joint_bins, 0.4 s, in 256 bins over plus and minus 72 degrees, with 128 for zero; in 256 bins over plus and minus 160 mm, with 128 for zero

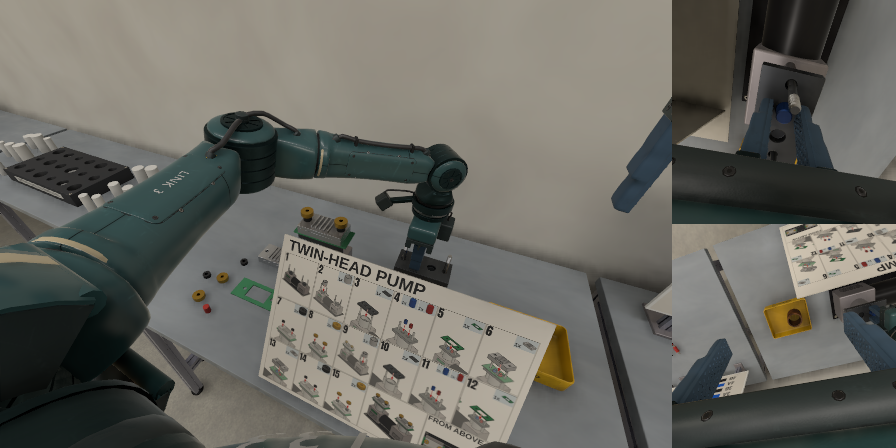R joints 135 35 -104 99 -52 98 -118, 393 -136 477, 0 0 -100, 0 100 0, 110. L joints 89 19 -101 72 93 -79 -34, 542 90 175, 0 0 -100, 100 6 0, 22. Torso joints 454. Base. Head 29 40. Camera 104 41 612, 67 37 -64, 48 -88 0

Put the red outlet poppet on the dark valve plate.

128 128 128 128 128 128 128 255 129 128 129 128 128 127 128 66 128 128 128 128 128 128
